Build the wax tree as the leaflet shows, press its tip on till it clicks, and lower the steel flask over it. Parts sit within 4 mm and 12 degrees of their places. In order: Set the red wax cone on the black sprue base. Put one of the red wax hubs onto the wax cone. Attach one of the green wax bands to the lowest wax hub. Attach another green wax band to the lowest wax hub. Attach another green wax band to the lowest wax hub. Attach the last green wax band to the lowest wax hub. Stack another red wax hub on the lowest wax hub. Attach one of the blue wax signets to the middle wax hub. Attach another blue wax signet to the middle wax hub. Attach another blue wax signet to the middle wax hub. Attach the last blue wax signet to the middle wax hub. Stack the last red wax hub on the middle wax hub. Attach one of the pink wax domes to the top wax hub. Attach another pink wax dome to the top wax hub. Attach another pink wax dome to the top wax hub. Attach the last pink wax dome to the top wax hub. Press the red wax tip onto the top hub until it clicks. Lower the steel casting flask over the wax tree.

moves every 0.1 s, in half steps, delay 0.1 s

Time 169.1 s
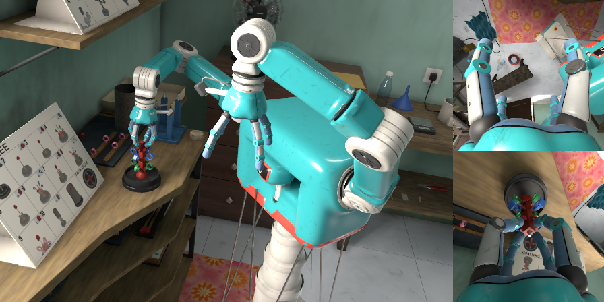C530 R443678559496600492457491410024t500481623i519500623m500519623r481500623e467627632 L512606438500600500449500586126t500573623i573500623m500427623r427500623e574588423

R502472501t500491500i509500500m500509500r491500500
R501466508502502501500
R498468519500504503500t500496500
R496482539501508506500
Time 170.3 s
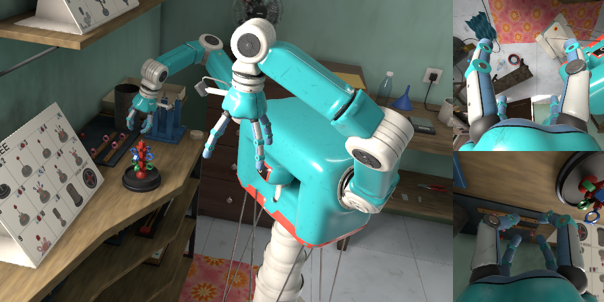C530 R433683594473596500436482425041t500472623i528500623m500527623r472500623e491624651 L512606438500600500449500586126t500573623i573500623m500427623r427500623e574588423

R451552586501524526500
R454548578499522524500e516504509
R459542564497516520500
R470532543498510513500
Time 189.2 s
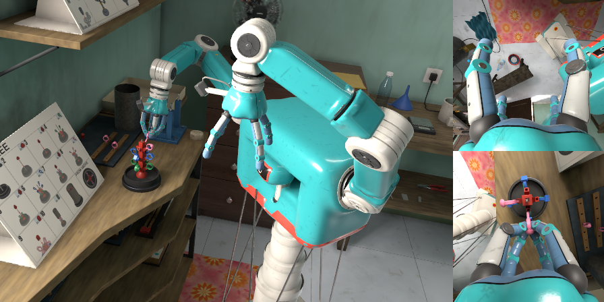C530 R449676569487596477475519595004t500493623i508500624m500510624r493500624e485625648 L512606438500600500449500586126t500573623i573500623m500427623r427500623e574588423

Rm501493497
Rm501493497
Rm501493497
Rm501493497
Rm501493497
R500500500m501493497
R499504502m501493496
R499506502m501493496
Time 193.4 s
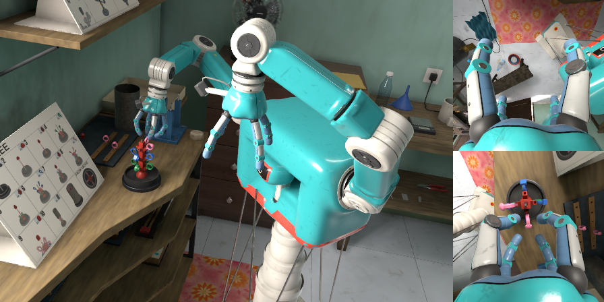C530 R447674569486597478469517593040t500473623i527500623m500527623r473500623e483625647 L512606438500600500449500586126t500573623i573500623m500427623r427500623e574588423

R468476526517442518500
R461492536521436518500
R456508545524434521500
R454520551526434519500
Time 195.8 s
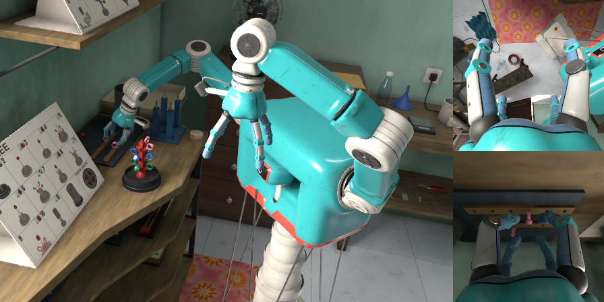C530 R412700601464593506423474442041t500473623i528500623m500528623r472500623e480630647 L512606438500600500449500586126t500573623i573500623m500427623r427500623e574588423

R490522503t500505500i496500500r505500500
R493522502t500505500i495500500m500495500r505500500
R494516501t500505500m500495500r505500500
R496508502t500505500i495500500m500495500r505500500
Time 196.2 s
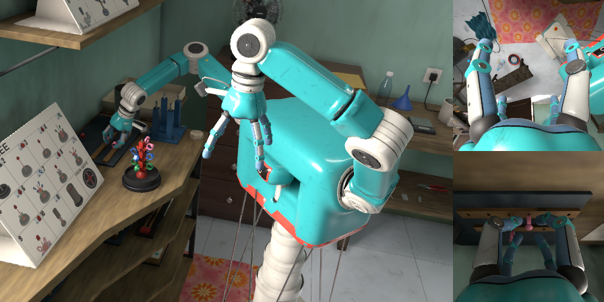C530 R411705602465593506423475442031t500479623i523500623m500523623r478500623e479632646 L512606438500600500449500586126t500573623i573500623m500427623r427500623e574588423

R499502502t500505500i495500500m500495500r506500500
Rt500505500i495500500m500495500r506500500
Rt500505500i495500500m500495500r506500500
Rt500505500i495500500m500495500r506500500
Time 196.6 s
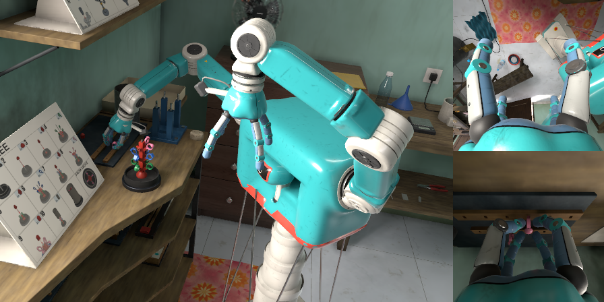C530 R410706602464593506423474442017t500486623i517500623m500516623r485500624e478632646 L512606438500600500449500586126t500573623i573500623m500427623r427500623e574588423

Rt500505500i495500500m500495500r506500500
Rt500505500i495500500m500495500r506500500
Rt500505500i495500500m500494500r506500500
Rt500505500i495500500m500494500r507500499
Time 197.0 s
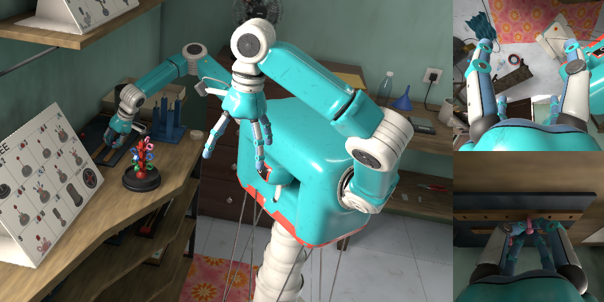C530 R410706602464593506423474442006t500492624i512500623m500511623r491500624e478632646 L512606438500600500449500586126t500573623i573500623m500427623r427500623e574588423

Rt500505500i494500500m500494500
Rt500503498i496500498m500495497r505500497
Rt500506495i491500494m500490493r509500494
Rt500507495i490500494m500489493r510500494
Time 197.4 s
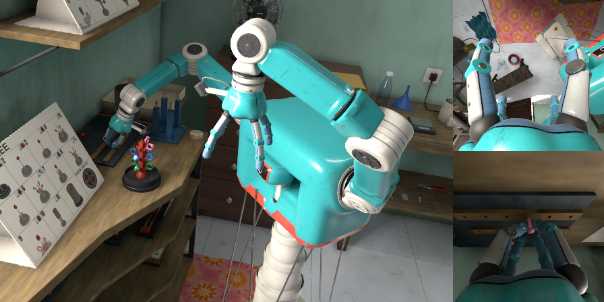C530 R410706602464593506423474442002t500493624i510500624m500509625r494500624e478632646 L512606438500600500449500586126t500573623i573500623m500427623r427500623e574588423

Rt500506496i491500495r509500495
Rm500490495
Rr509500495
R502488501
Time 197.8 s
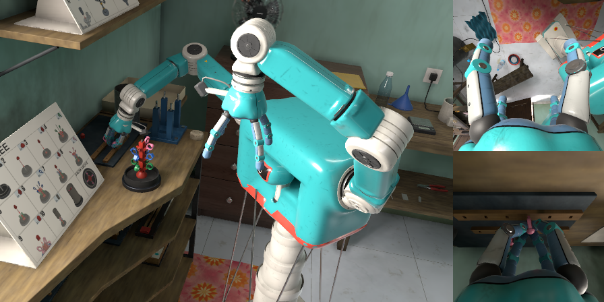C530 R410706602464593506423474442002t500494623i509500623m500509624r494500624e478632646 L512606438500600500449500586126t500573623i573500623m500427623r427500623e574588423

R501476498
R507468490496502495500
R512462481494506488500
R517454468490510480500
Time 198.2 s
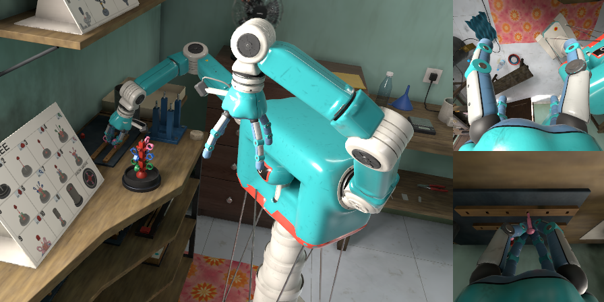C530 R411702600467594505421476444002t500493623i509500623m500509624r494500624e478631646 L512606438500600500449500586126t500573623i573500623m500427623r427500623e574588423

R524444451484514471500
R532434441482516464500e474496475
R534428435482518461500
R537430430481520458500
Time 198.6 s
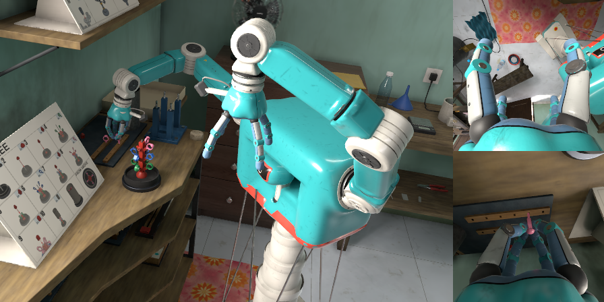C530 R416691591486599497413487453002t500493623i509500623m500509624r494500624e475631642 L512606438500600500449500586126t500573623i573500623m500427623r427500623e574588423

R544440428482520457500
R546454432486518459500
R543468440489516464500
R536476449491512468500
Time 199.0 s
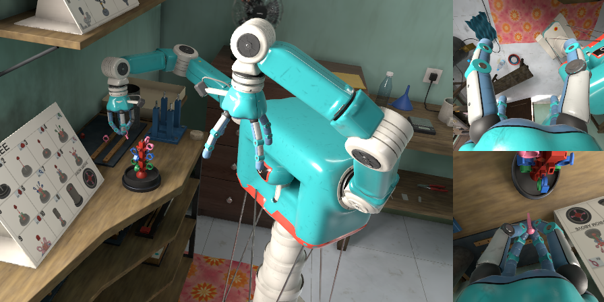C530 R427677573519597483406513468002t500493623i509500623m500509624r494500624e466632633 L512606438500600500449500586126t500573623i573500623m500427623r427500623e574588423

R528484459494510475500
R522496471496506485500
R514504485498504493500
R508504496498502496500
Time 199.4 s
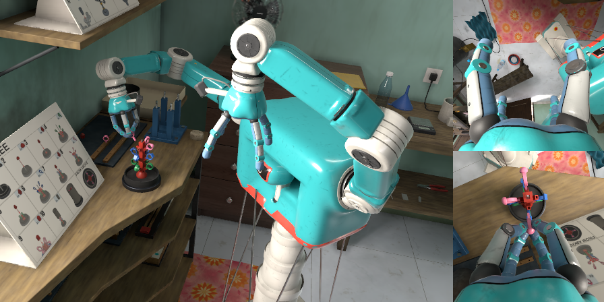C530 R432675565532592478407526473002t500493623i509500623m500509624r494500624e463633630 L512606438500600500449500586126t500573623i573500623m500427623r427500623e574588423

hold
R502498501i492501496
Ri492501496
Ri492501496
Ri492501496
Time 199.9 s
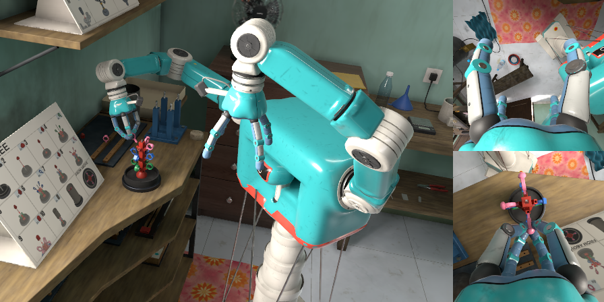C530 R433676564534591477407528474002t500493623i509500623m500509624r494500624e463634630 L512606438500600500449500586126t500573623i573500623m500427623r427500623e574588423

Ri492501496
Ri492501496
Ri492501496
Ri492501496
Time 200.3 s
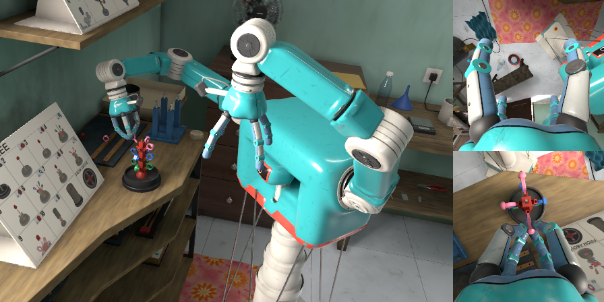C530 R433676564534591477407528474001t500494623i509500623m500509624r494500623e463634630 L512606438500600500449500586126t500573623i573500623m500427623r427500623e574588423

Ri492501496
R502502501i492501496
R500506500
R500508500
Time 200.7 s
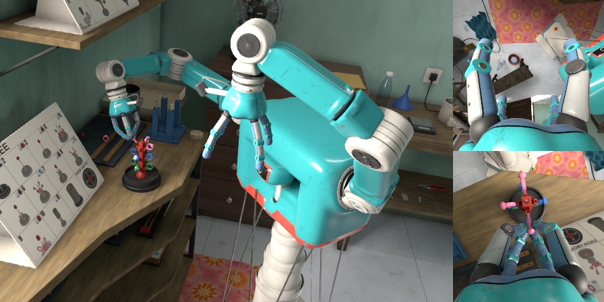C530 R433677564534591477407528474002t500494623i509500623m500509624r494500624e463634630 L512606438500600500449500586126t500573623i573500623m500427623r427500623e574588423

R503504500i493501497
R503502500i493501497
R506500499i493501496
R506502499i492501496
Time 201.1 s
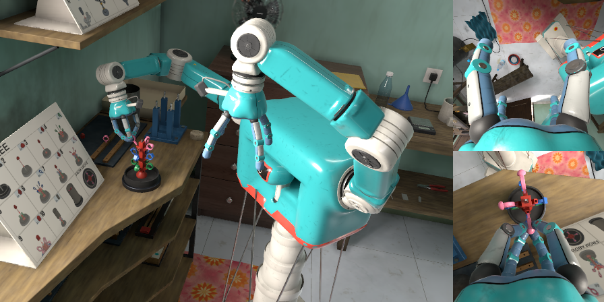C530 R433678564534591477407528474002t500493623i509500623m500509624r494500624e463634630 L512606438500600500449500586126t500573623i573500623m500427623r427500623e574588423

R507504498i493501496
R508506499i493501497
R508504499i493501497
R507504498i493501497
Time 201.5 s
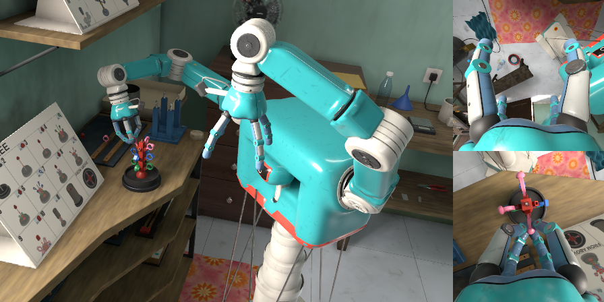C530 R434680564534591477407528474002t500493623i509500623m500509624r494500624e463635631 L512606438500600500449500586126t500573623i573500623m500427623r427500623e574588423

Ri493501496m499490494
R503498500i493501496m499490494
R502498501i493501497
Ri493501497m499490495
